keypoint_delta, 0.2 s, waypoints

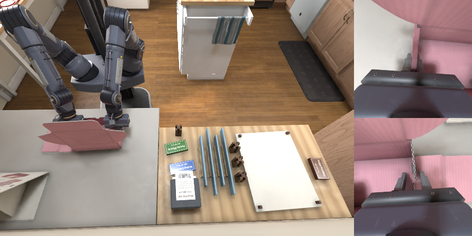R -489 815 363, 5 86 -51, -99 -1 -10, 35. L -272 816 378, 3 91 -42, -100 0 -8, 9. Base. Camera 839, 1 86 51, 100 -2 0

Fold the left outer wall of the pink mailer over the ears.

R499506503500498496500497496 L500500501507498498489499497 B500500500
